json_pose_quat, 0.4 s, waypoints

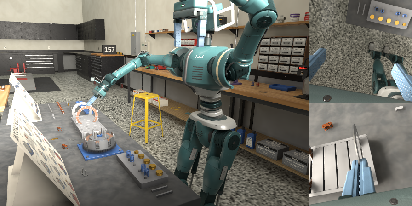R 563 -451 989, 71 1 -71, 1 -100 0, 1. L 435 408 1360, 0 0 -100, 0 -100 0, 110. Base. Camera 878 1043 1355, -45 -86 -23, -89 46 1
{"right": {"position": [0.563, -0.451, 0.989], "rotation": [0.004, -0.924, -0.004, -0.383], "gripper": 0.001}, "left": {"position": [0.435, 0.408, 1.360], "rotation": [0.000, -1.000, 0.000, 0.000], "gripper": 0.110}, "base": [0.000, 0.000, 0.000]}

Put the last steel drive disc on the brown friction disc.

{"right": {"position": [0.564, -0.449, 1.030], "rotation": [0.000, -0.924, -0.010, -0.383], "gripper": 0.000}}
